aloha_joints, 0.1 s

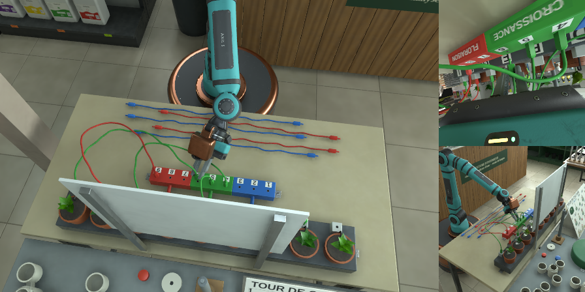R joints -13 -4 124 -83 28 100, 735 46 82, 82 -29 -50, 33 94 0, 15. Camera 1138 201 1023, -48 -10 -87, -17 99 -2
[-0.221, -0.065, 2.170, -1.452, 0.481, 1.743, 0.13]

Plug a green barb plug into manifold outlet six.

[-0.222, -0.062, 2.180, -1.475, 0.479, 1.770, 0.00]
